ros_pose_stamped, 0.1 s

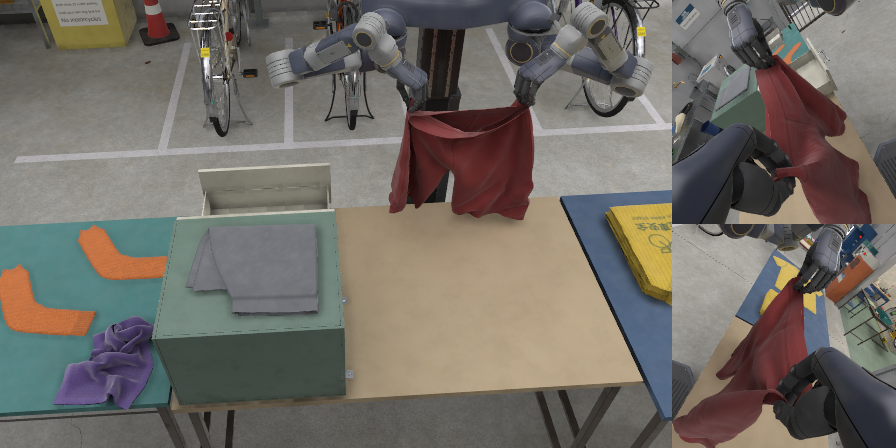R 313 -163 1272, 0 0 -100, 21 98 0, 0, tips 15 44 122, 20 58 125, 5 57 124, -13 53 121, -27 54 109. L 313 151 1273, 0 0 -100, -22 98 0, 0, tips 17 -44 121, 21 -59 125, 4 -58 125, -12 -53 122, -28 -55 109. Base. Camera 1655 -415 2181, -70 2 -71, 5 100 -2
right_pose: {position: {x: 0.3132, y: -0.1628, z: 1.2717}, orientation: {x: 0.104, y: 0.995, z: -0.002, w: 0.001}}
right_gripper: {position: 0.0000}
right_thumb: {thumb_x: 0.0151, thumb_y: 0.0439, thumb_z: 0.1219}
right_index: {index_x: 0.0205, index_y: 0.0584, index_z: 0.1255}
right_middle: {middle_x: 0.0047, middle_y: 0.0568, middle_z: 0.1243}
right_ring: {ring_x: -0.0127, ring_y: 0.0529, ring_z: 0.1214}
right_little: {little_x: -0.0271, little_y: 0.0541, little_z: 0.1094}
left_pose: {position: {x: 0.3130, y: 0.1507, z: 1.2726}, orientation: {x: 0.108, y: -0.994, z: -0.002, w: 0.000}}
left_gripper: {position: 0.0000}
left_thumb: {thumb_x: 0.0170, thumb_y: -0.0444, thumb_z: 0.1213}
left_index: {index_x: 0.0210, index_y: -0.0591, index_z: 0.1252}
left_middle: {middle_x: 0.0041, middle_y: -0.0578, middle_z: 0.1252}
left_ring: {ring_x: -0.0124, ring_y: -0.0532, ring_z: 0.1219}
left_little: {little_x: -0.0280, little_y: -0.0548, little_z: 0.1088}
base: {forward: 0.0000, left: 0.0000, turn_left: 0.000}

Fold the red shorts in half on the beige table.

right_pose: {position: {x: 0.3166, y: -0.1631, z: 1.2713}, orientation: {x: 0.105, y: 0.995, z: -0.002, w: 0.000}}
right_thumb: {thumb_x: 0.0173, thumb_y: 0.0577, thumb_z: 0.1159}
right_index: {index_x: 0.0208, index_y: 0.0472, index_z: 0.1211}
right_middle: {middle_x: 0.0040, middle_y: 0.0534, middle_z: 0.1230}
right_ring: {ring_x: -0.0126, ring_y: 0.0523, ring_z: 0.1211}
right_little: {little_x: -0.0271, little_y: 0.0540, little_z: 0.1094}
left_pose: {position: {x: 0.3163, y: 0.1507, z: 1.2721}, orientation: {x: 0.109, y: -0.994, z: -0.002, w: 0.002}}
left_gripper: {position: 0.0003}
left_thumb: {thumb_x: 0.0176, thumb_y: -0.0562, thumb_z: 0.1161}
left_index: {index_x: 0.0204, index_y: -0.0480, index_z: 0.1211}
left_middle: {middle_x: 0.0044, middle_y: -0.0516, middle_z: 0.1222}
left_ring: {ring_x: -0.0124, ring_y: -0.0535, ring_z: 0.1218}
base: {forward: -0.0227, left: 0.0000, turn_left: 0.000}
